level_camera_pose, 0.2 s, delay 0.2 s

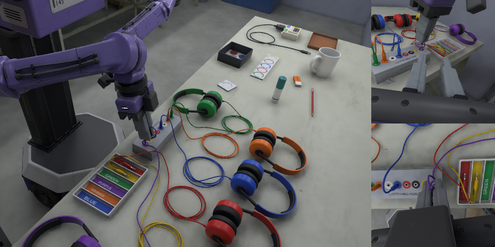R -51 503 528, 23 97 -8, -34 1 -94, 7. L -120 482 666, 26 14 -96, -97 1 -26, 24. Camera 1327, 6 66 75, 100 -9 0
R487626382523597492466501406007 L470621417526514404403501474024

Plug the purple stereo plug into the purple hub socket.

R487630382523597492466501406000
